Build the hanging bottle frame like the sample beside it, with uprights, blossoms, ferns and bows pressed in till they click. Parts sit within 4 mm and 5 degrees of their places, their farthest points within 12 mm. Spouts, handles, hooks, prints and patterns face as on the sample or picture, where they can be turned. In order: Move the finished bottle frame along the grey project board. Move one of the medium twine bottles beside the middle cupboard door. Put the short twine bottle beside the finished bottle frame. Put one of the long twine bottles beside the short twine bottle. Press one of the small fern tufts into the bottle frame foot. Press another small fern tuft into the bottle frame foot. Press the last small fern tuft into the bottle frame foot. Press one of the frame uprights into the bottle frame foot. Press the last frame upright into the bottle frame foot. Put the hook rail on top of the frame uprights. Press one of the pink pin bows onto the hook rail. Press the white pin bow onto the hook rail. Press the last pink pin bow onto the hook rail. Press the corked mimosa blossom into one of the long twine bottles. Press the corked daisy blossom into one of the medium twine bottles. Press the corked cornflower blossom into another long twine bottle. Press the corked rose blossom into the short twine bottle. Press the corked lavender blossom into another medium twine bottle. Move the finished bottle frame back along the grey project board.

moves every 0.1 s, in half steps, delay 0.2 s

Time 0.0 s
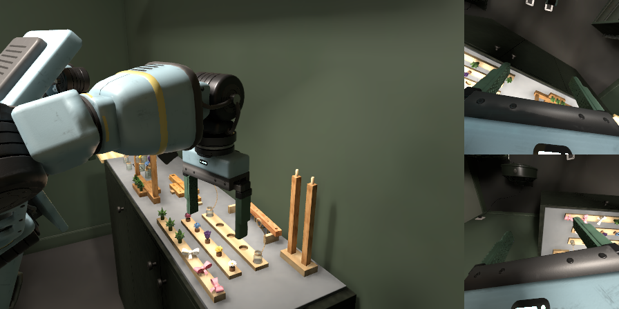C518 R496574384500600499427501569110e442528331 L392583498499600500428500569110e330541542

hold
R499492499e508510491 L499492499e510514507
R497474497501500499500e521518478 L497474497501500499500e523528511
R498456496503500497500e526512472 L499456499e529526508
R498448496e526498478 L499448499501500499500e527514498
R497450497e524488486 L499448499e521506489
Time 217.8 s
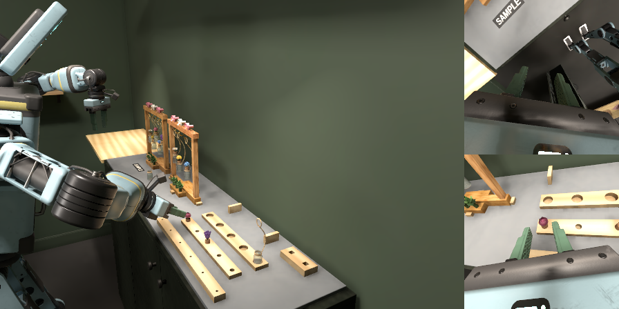C518 R461634505559557557569500428038e433573404 L359594623499600498465498406050e284549639

R526524520501502503500
R526524520
R521520520
R516516517
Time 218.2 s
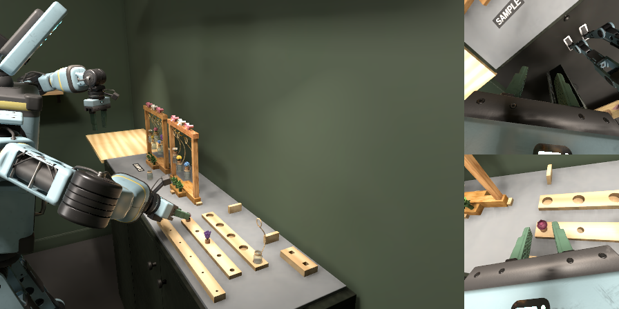C518 R466638508559558557569501427038e436575409 L359594622499600498465498406050e284549639

R511510510
hold
hold
R498500499500500500462
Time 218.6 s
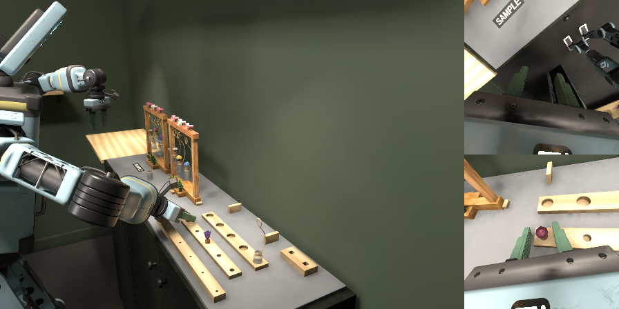C518 R469641511559557556569500427038e437576412 L359594623499600498465498406050e284549639

hold
hold
hold
hold
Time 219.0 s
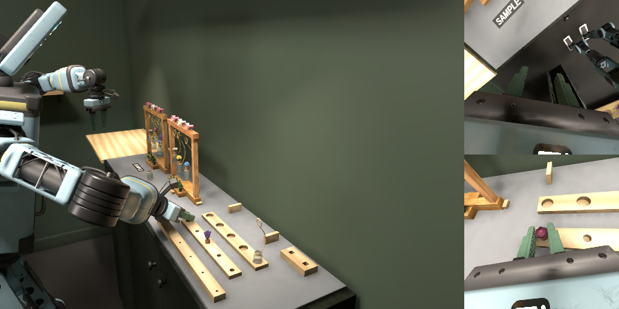C518 R469641511559557556569500427020e437576412 L359594622499600498465498406050e284549639

hold
R500490500
R500478500
R500470500
R499466502
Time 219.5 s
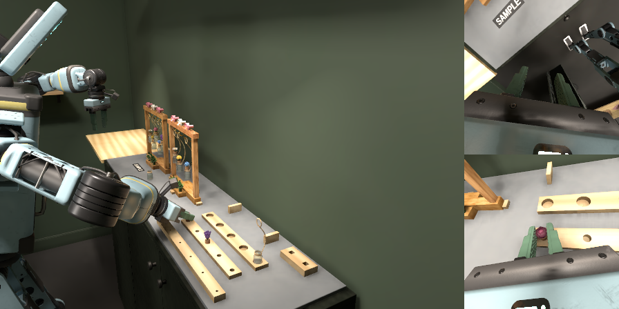C518 R469639511559557557569500427019e437575411 L359594622499600498465498406050e284549639

R490466515500496500500e506478505
R479472534500492500500
R459482564500488500500
R440490589500484500500
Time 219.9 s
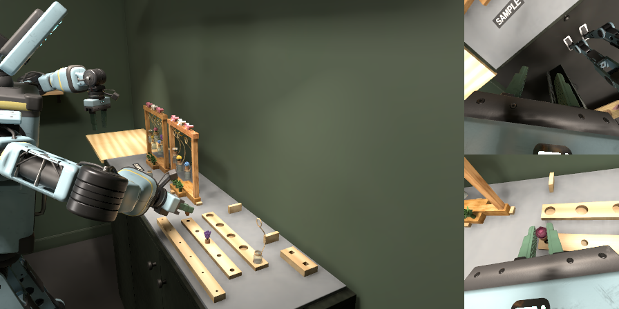C518 R467632513558557558570501429019e438571413 L358594622499600498465498406050e284549639

R431492602500480500500
R429494607500480500500
R429494607500480500500e522504605
R427494607502478501500e514500606
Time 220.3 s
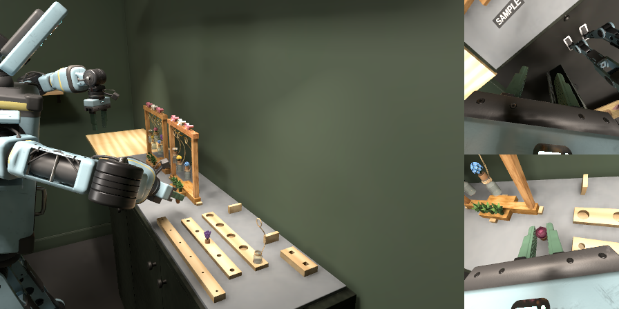C518 R455630533550558564579500438019e444573431 L359594623499600498465498406050e284549639

R429494607502478501500
R427494607500480500500
R428492605500480500500
R428492605500478500500
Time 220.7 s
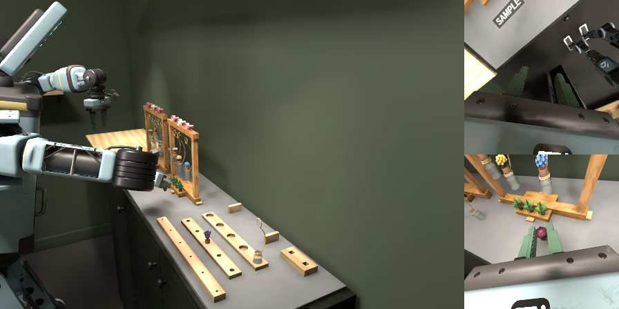C518 R439629557539557572587500452019e446574454 L359594622499600498465498406050e284549639

R428494605500478500500
R429494603500480500500
R434494592502482501500
R443494579502484501500
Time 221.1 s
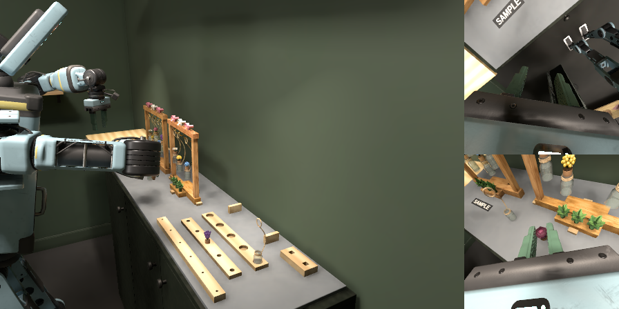C518 R424628580528558577594500466019e442573477 L359594622499600498465498406050e284549639

R459496556500488500500
R473496536500492500500
R487498516
R497500505
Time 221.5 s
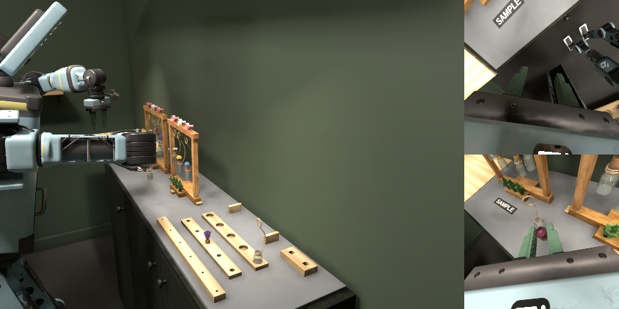C518 R413627596520557580597500476019e436573489 L358594623499600498465498406050e284549639

hold
hold
R503504513
R507510526
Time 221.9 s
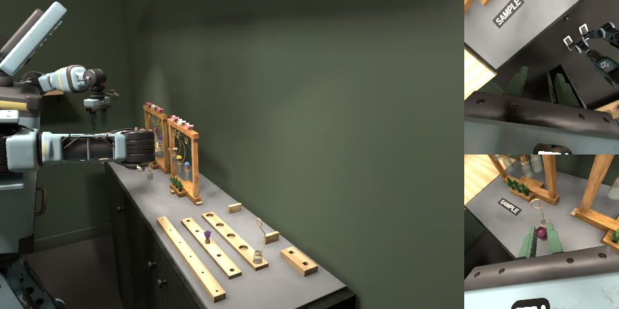C518 R413626597519557580597500477019e436573489 L359594622499600498465498406050e284549639

R508514538
R511514541500502500500
R510514538
R507512530
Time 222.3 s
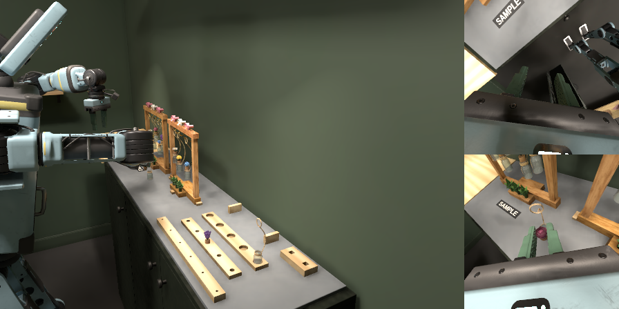C518 R414629603519557580597500477019e433574495 L359594622499600498465498406050e284549639

R504512518
R501514507
R501514503
R500512500
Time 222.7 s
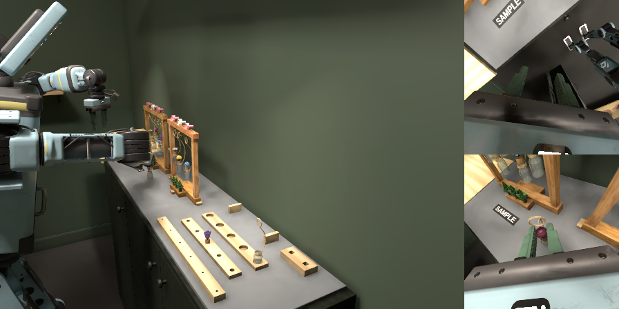C518 R416632609519557580597500476019e430576498 L358594623499600498465498406050e284549639

hold
R500502500
hold
hold
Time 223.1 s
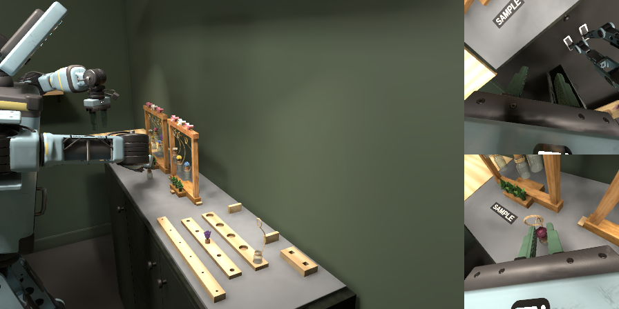C518 R416634609519557580597500476019e430577498 L359594622499600498465498406050e284549639

R500504500
R500510500
R500514500
R498516499
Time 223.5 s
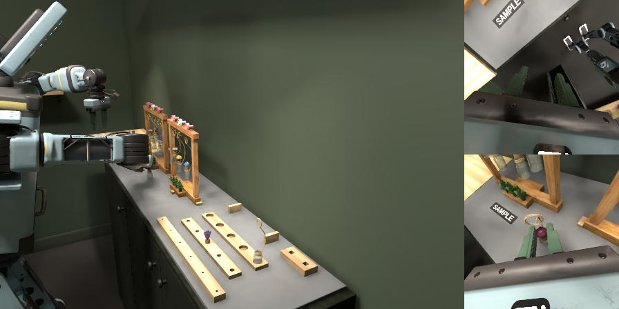C518 R416634609520557580597500476019e429578498 L358594622499600498465498406050e284549639

R498516499
R498516499496500503500
hold
hold
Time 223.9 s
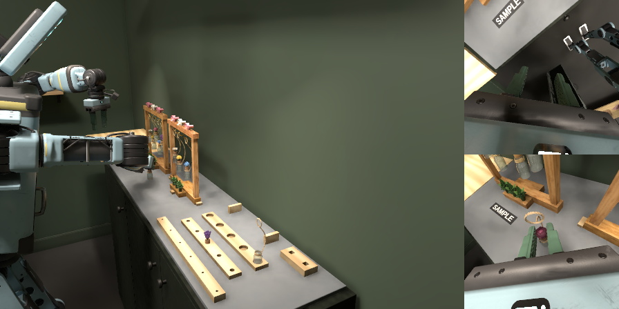C518 R416634609520556580597500476019e429578498 L358594622499600498465498406050e284549639

R498496499
R502476496496502503500
R517452484497510501500
R535442466500522500500
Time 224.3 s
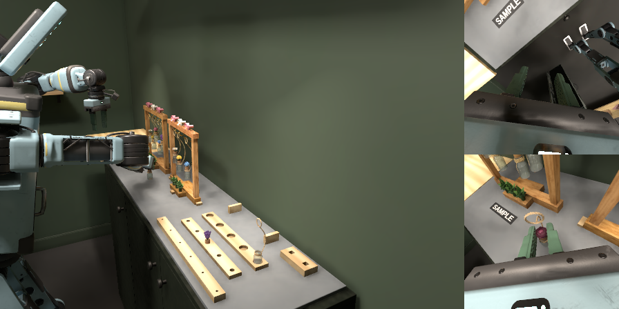C518 R416634609519558580597501476019e430576498 L359594622499600498465498406050e284549639

R557442439500538500500
R576440419500550500500
R585436410498554499500
R586436409498556499500
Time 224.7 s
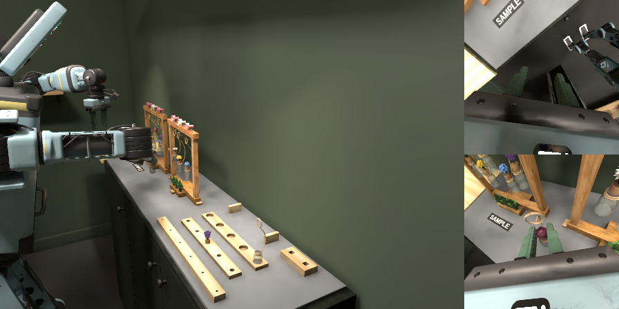C518 R425621599536558574590500456019e436569491 L358594622499600498465498406050e284549639

R579442412498554499500
R570450423498546499500
R551464443498534499500
R534476463500524500500
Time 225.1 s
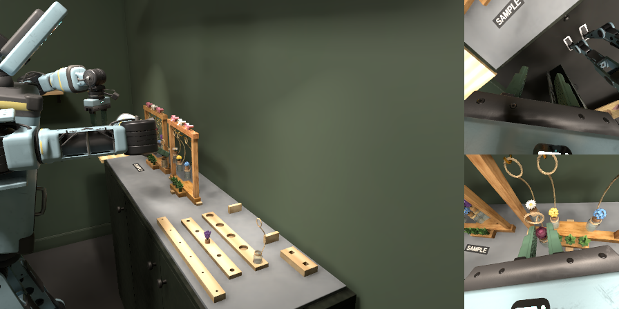C518 R442607580562558554566500425019e440562482 L358594622499600498465498406050e284549639

R517490484500512500500
R504496496
hold
hold
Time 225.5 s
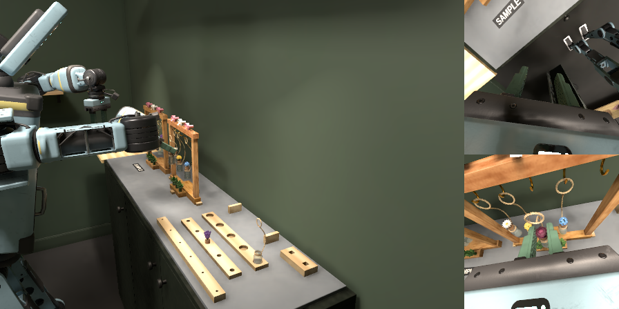C518 R448603573569558544554499416019e441560481 L359594622499600498465498406050e284549639

R512496508502502501500
R523492516
R527492518504502500500
R527492518
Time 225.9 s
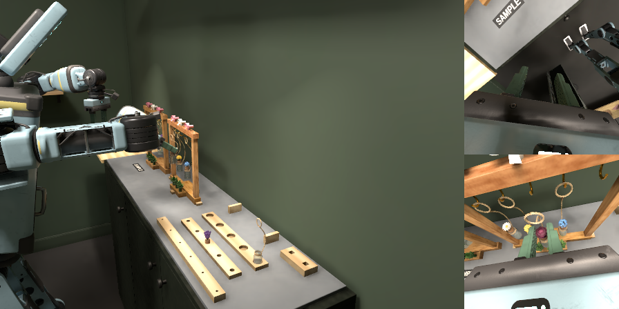C518 R451602574569558544553500415019e441560481 L358594622499600498465498406050e284549639

R527496518e497494505
R526498515
R520506510
R513512506
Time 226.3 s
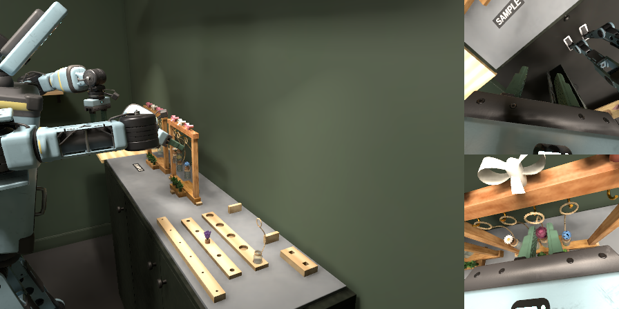C518 R457600578570556544553502415019e440559482 L358594622499600498465498406050e284549639

R507514504
R501512503
R497508501
hold
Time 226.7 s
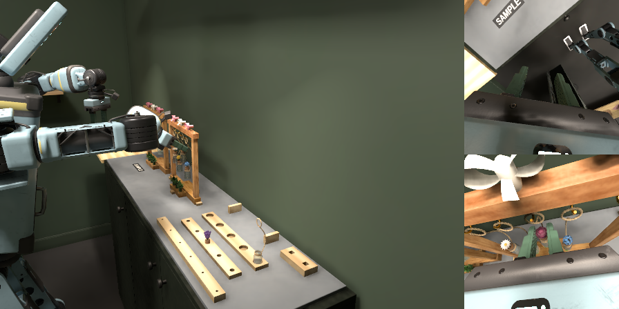C518 R458603579569557544553502415019e440561483 L359594622499600498465498406050e284549639

hold
hold
R502500501
R502500501500500500511
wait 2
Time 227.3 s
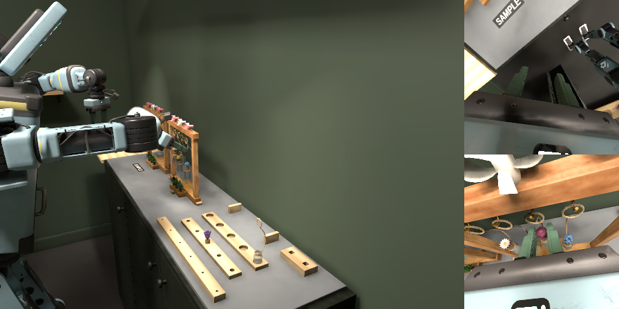C518 R458604579570557544553502415020e440561483 L359594622499600498465498406050e284549639

hold
R498500499
R487500494
R475500483
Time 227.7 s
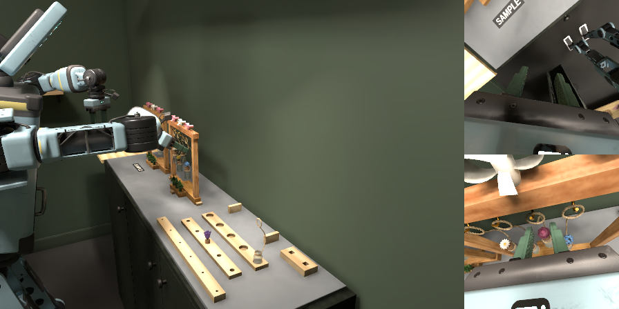C518 R458604579570557544553502415030e440561483 L359594622499600498465498406050e284549639

R462500472
R458502463500502500508
R475508447
R499518430500504500500
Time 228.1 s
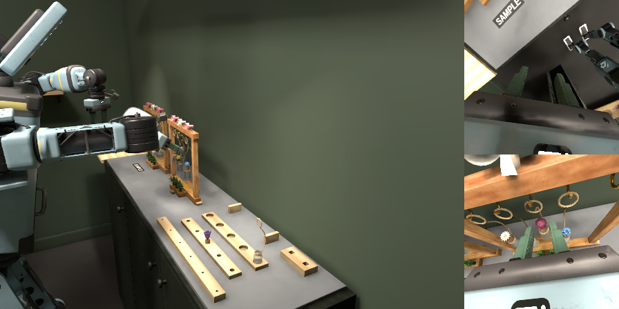C518 R452604575570556544553502415030e441561480 L359594623499600498465498406050e284549639

R521528408500506500500
R533534394498508499500e522508411
R538534387498510499500e518508402
R539534385500508500500e512510396
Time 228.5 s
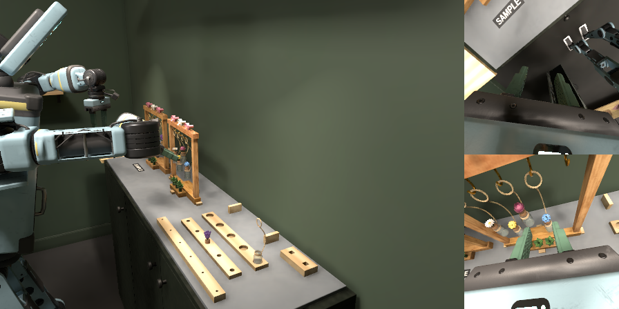C518 R452608558571556542550502413038e446563465 L359594623499600498465498406050e284549639

R537538385500508500500
R537536385498508499500
R539532385498510499500
R539536385497510501500
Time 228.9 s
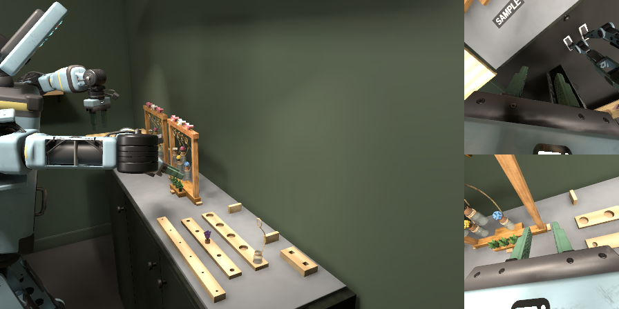C518 R460616532574556537544501410038e447566441 L359594623499600498465498406050e284549639

R537538385497508501500
R538534383498508499500e460504388
R538536383500508500500e452502394
R537534386500508500500e446502402
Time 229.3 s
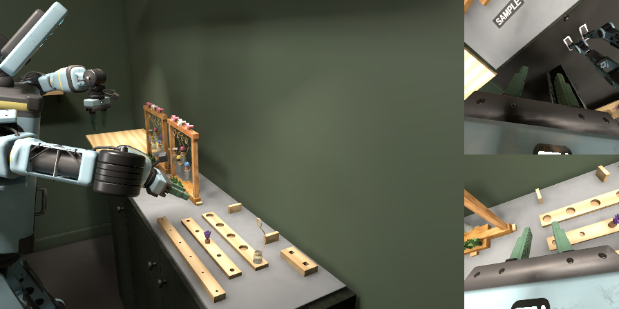C518 R468624507576557532538500408038e440568416 L359594623499600498465498406050e284549639

R532534395498508499500
R529524410498506499500
R521522435497504501500
R516512459500504500500
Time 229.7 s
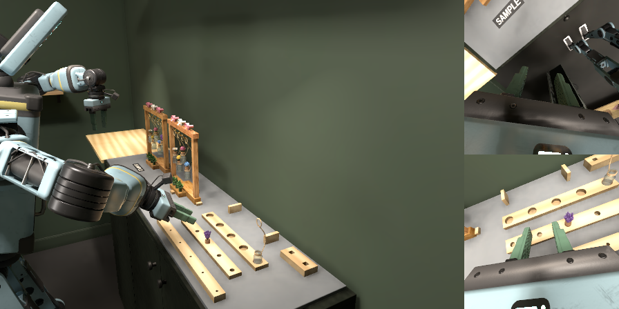C518 R475631483578557527533500406038e429568397 L358594622499600498465498406050e283549639

R507506481
R503502495
hold
R500500500
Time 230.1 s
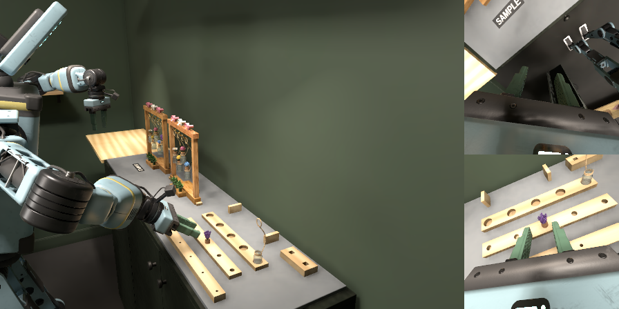C518 R477633475578557526531500405038e425569393 L358594623499600498465498406050e284549639

R502502501
R513510502
R524518505
R530522508
R534524508
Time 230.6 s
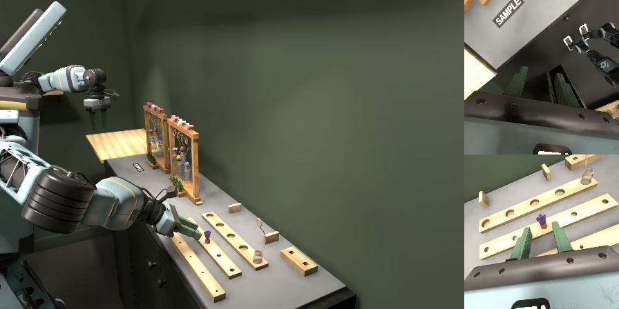C518 R480635475578557525531500405038e427569395 L358594622499600498465498406050e284549639

R531522509
R523518507
R512510504
hold
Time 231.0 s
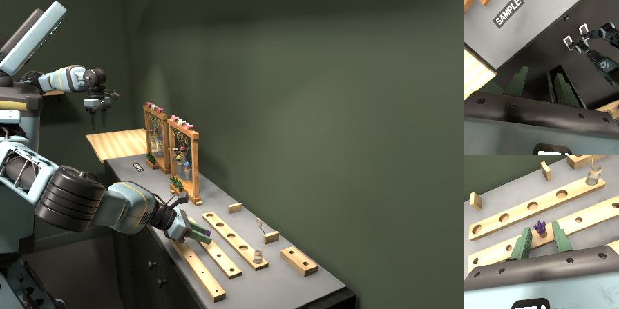C518 R487640477578557525531500405038e430571399 L359594622499600498465498406050e284549639

R500500500
R500500500500500500462
hold
hold
hold
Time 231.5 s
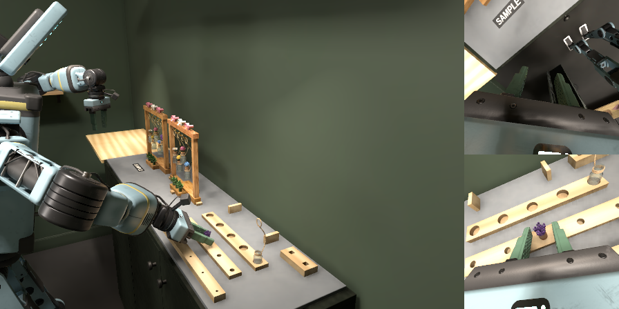C518 R487641477578557525531500405024e430571399 L358594622499600498465498406050e284549639

hold
hold
hold
R500490500
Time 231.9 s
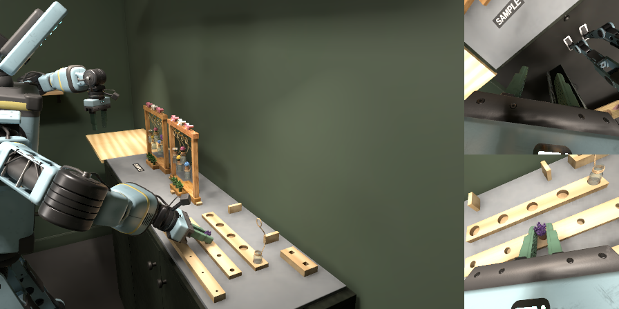C518 R487641477578557525531500405018e430571399 L359594622499600498465498406050e284549639

R500478500
R500470500
R501468498
R510466489
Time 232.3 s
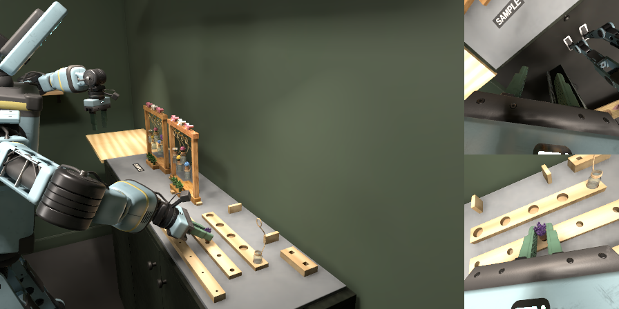C518 R487637477578557526531500405018e429570398 L359594622499600498465498406050e284549639

R520468479
R538476459498500499500
R555484438
R565486427
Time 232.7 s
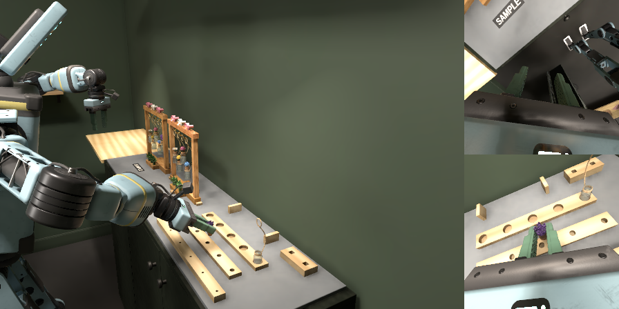C518 R492630472578557525531500405018e426567393 L358594623499600498465498406050e284549639

R566486426
R560486434
R550488444
R536492460
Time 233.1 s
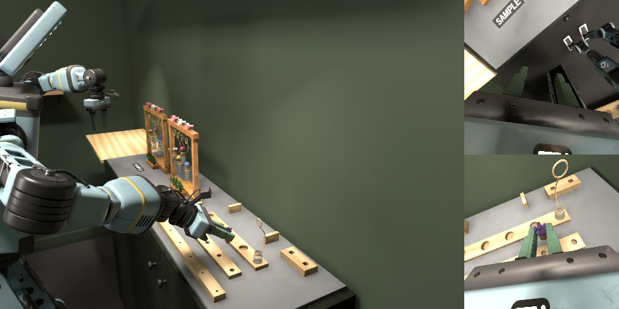C518 R505627457578557525531500405018e420566388 L359594622499600498465498406050e284549639

R523496476
R511498487
hold
hold
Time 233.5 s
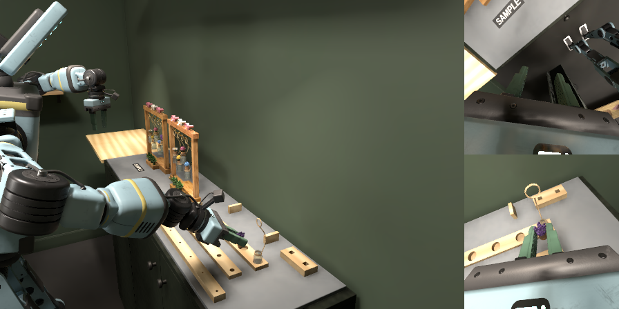C518 R511626451578557526531500405018e419566387 L359594622499600498465498406050e284549639

hold
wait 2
R499500502499500502500
hold
hold
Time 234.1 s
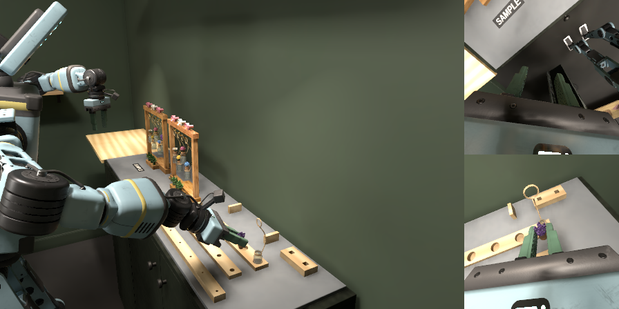C518 R511626451578557525531500405018e419566387 L359594622499600498465498406050e284549639

hold
R513504504
R526510511501502498500e526494524
R538514514e533494532
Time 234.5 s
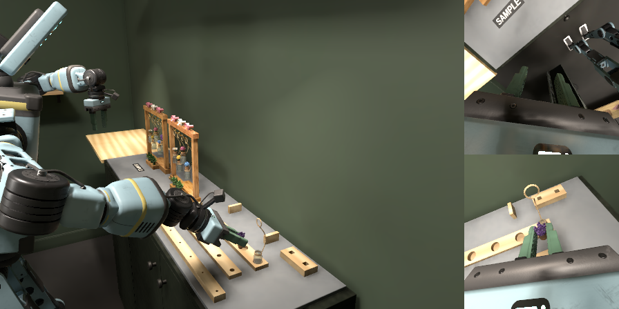C518 R512626451578558525531500405018e420566388 L358594622499600498465498406050e284549639

R544510515500502500500
R538514514500504500500
R530512512
R517514506
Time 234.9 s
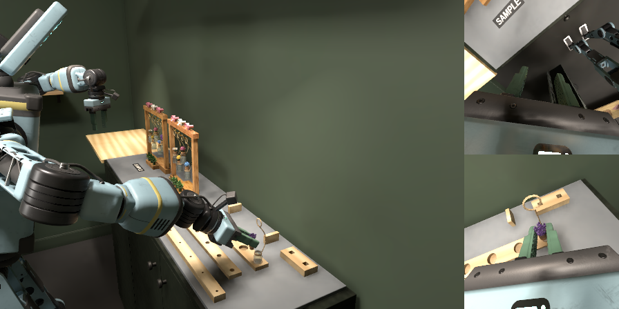C518 R520629454579557524529500404018e427565395 L359594623499600498465498406050e284549639

R506514501
R500514500
R500510500502500501500
R500506500
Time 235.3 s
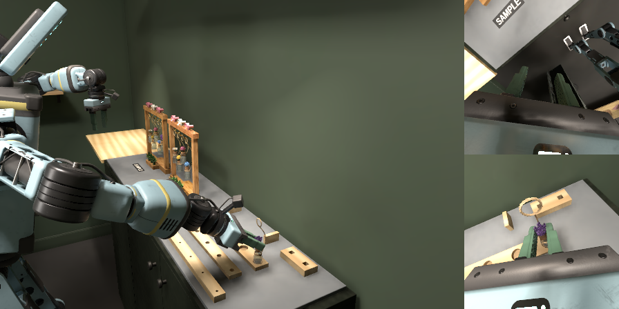C518 R523632455579557523528500404018e429566397 L359594622499600498465498406050e284549639

hold
hold
hold
hold
hold
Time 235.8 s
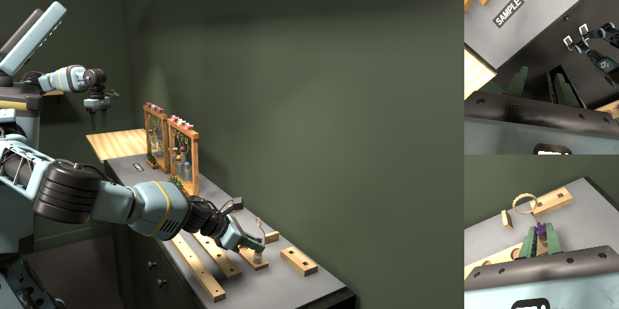C518 R523633455579557524528500404018e429566397 L359594622499600498465498406050e284549639

hold
hold
R500504500
R500510500
R500514500
R500518500
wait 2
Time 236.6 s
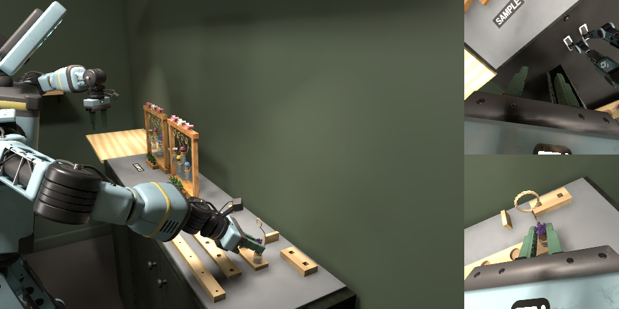C518 R523633455579556523528500404018e429567398 L358594622499600498465498406050e284549639

hold
hold
R498506499
R498494499
R500478500
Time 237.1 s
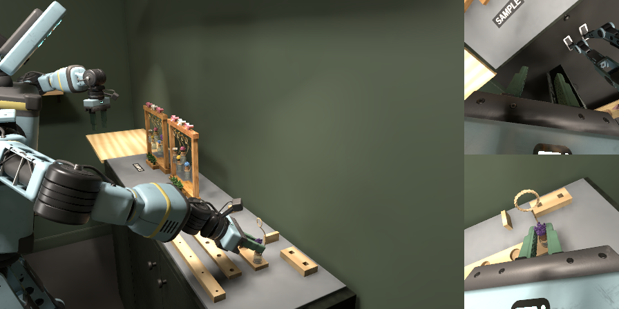C518 R523633455580556524528500404018e429567398 L358594623499600498465498406050e284549639

R499462502
R484460514
R466464532
R446472556
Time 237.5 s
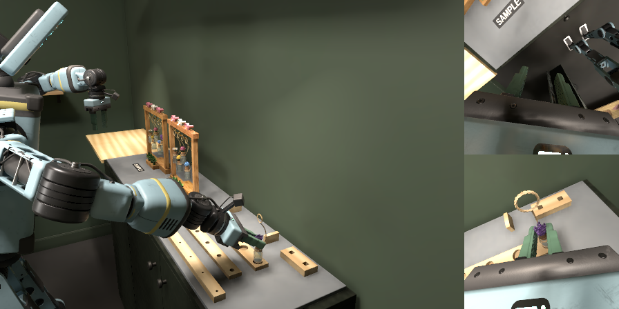C518 R522628455579557524528501404018e428565396 L359594622499600498465498406050e284549639

R424480576
R412484588
R408484590e521496526
R408484590e530492539
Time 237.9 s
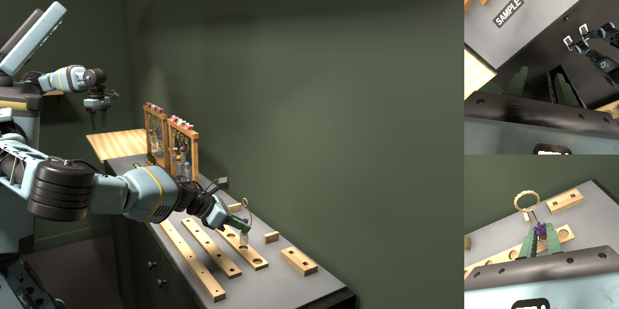C518 R509622469579557524528501404018e428564396 L359594622499600498465498406050e284549639

R410482591e537492552
R414484596e542494568
R421484601e547496586
R428484609502500501500e548494605
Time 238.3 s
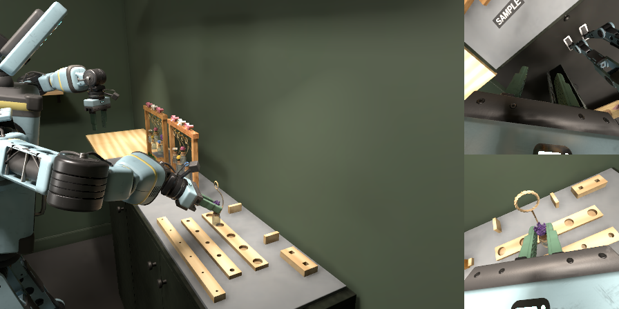C518 R489619489579557523528500404018e436563407 L359594622499600498465498406050e284549639

R435488613e546496619
R444482617e537494628
R447480619
R449482620
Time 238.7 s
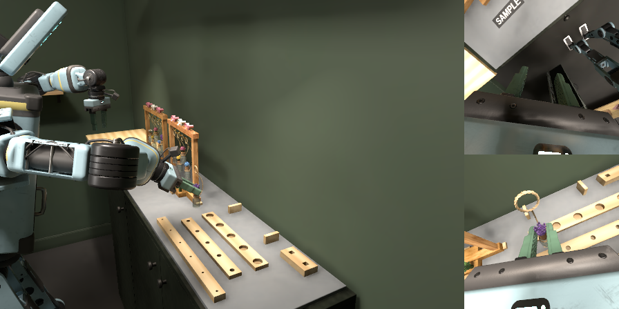C518 R474615513579557523528500404018e445561432 L359594623499600498465498406050e284549639

R450484618
R454486611
R459486596502500501500
R470490570e486494573
